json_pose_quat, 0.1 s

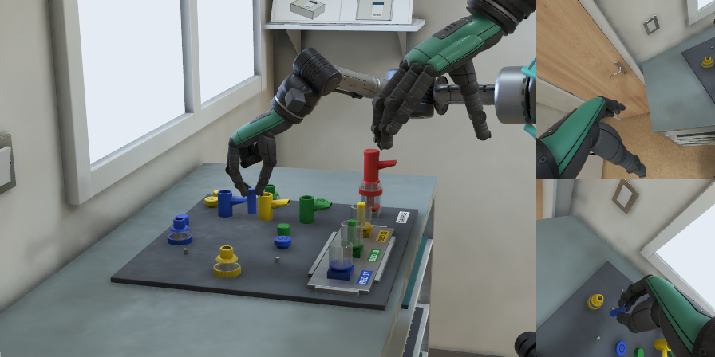R 605 -158 151, 1 -1 -100, 96 -27 1, 7, tips 16 36 125, 24 58 125, 7 58 126, -10 43 56, -22 42 51. L 422 265 336, -1 0 -100, -100 -3 1, 96, tips 15 12 123, 21 -106 124, 4 -106 125, -13 -107 122, -28 -104 102. Base. Camera 678 1174 553, -7 -96 -28, -100 8 -2
{"right": {"position": [0.605, -0.158, 0.151], "rotation": [0.008, 0.797, 0.604, 0.000], "gripper": 0.007, "thumb": [0.016, 0.036, 0.125], "index": [0.024, 0.058, 0.125], "middle": [0.007, 0.058, 0.126], "ring": [-0.010, 0.043, 0.056], "little": [-0.022, 0.042, 0.051]}, "left": {"position": [0.422, 0.265, 0.336], "rotation": [0.004, 0.718, -0.696, -0.003], "gripper": 0.096, "thumb": [0.015, 0.012, 0.123], "index": [0.021, -0.106, 0.124], "middle": [0.004, -0.106, 0.125], "ring": [-0.013, -0.107, 0.122], "little": [-0.028, -0.104, 0.102]}, "base": [0.000, 0.000, 0.000]}

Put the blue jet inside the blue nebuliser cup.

{"right": {"position": [0.550, -0.127, 0.150], "rotation": [0.003, 0.730, 0.684, -0.001], "gripper": 0.000, "thumb": [0.015, 0.048, 0.121], "index": [0.023, 0.052, 0.124], "middle": [0.006, 0.051, 0.123], "little": [-0.021, 0.041, 0.051]}, "left": {"rotation": [0.003, 0.718, -0.696, -0.003]}}
